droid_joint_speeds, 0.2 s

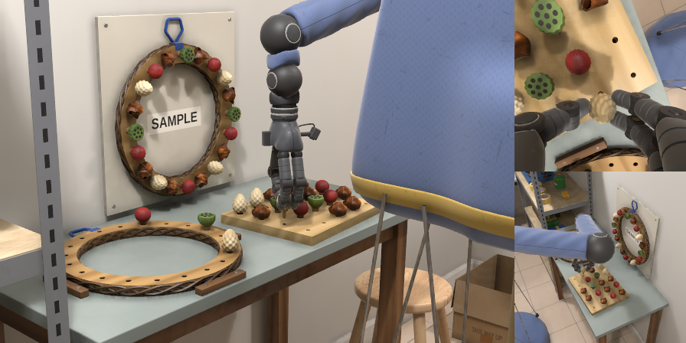R joints 94 43 -113 124 -71 -8 20, 579 -192 83, -3 1 -100, -87 50 3, 25, tips 0 -24 176, 15 23 178, -15 23 178. Torso joints 743. Base. Camera -429 1027 546, 65 -72 -25, -75 -67 0

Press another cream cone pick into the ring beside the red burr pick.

[0.17, -0.06, 0.09, 0.00, -0.10, 0.22, 0.08, 0.94, 0.000, 0.000, 0.000, 0.000, 0.000, 0.000, 0.000, 0.000, 0.000, -0.005, 0.000, 0.000, 0.00]
